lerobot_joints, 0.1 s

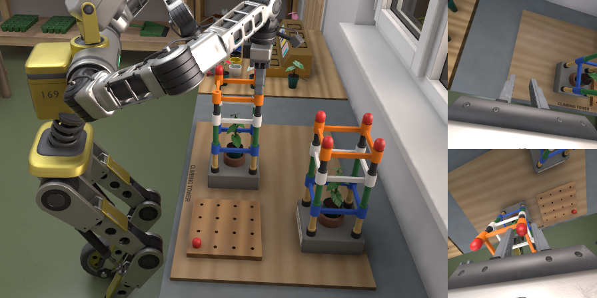R joints 124 36 -101 80 -65 103 -118, 476 -202 343, 2 0 -100, -31 -95 -1, 36. L joints 129 47 -114 133 -99 68 -103, 410 135 237, 52 -10 -85, -18 -98 0, 30. Torso joints 325. Base. Camera 221 -1229 854, 13 82 -56, 99 -14 3
{"right_j1.pos": 123.9, "right_j2.pos": 36.5, "right_j3.pos": -101.3, "right_j4.pos": 80.4, "right_j5.pos": -65.2, "right_j6.pos": 102.8, "right_j7.pos": -117.9, "right_grip.pos": 33, "left_j1.pos": 128.6, "left_j2.pos": 47.1, "left_j3.pos": -113.7, "left_j4.pos": 132.9, "left_j5.pos": -98.9, "left_j6.pos": 67.7, "left_j7.pos": -102.8, "left_grip.pos": 27, "t1.pos": 325.0, "forward.pos": 0.0, "left.pos": 0.0, "turn_left.pos": 0.0}

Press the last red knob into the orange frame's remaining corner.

{"right_j1.pos": 127.6, "right_j2.pos": 36.3, "right_j3.pos": -102.2, "right_j4.pos": 78.3, "right_j5.pos": -63.0, "right_j6.pos": 105.4, "right_j7.pos": -119.5, "right_grip.pos": 33, "left_j1.pos": 128.6, "left_j2.pos": 47.1, "left_j3.pos": -113.7, "left_j4.pos": 133.0, "left_j5.pos": -99.0, "left_j6.pos": 67.7, "left_j7.pos": -102.7, "left_grip.pos": 27, "t1.pos": 325.4, "forward.pos": -0.2, "left.pos": -0.1, "turn_left.pos": 0.0}
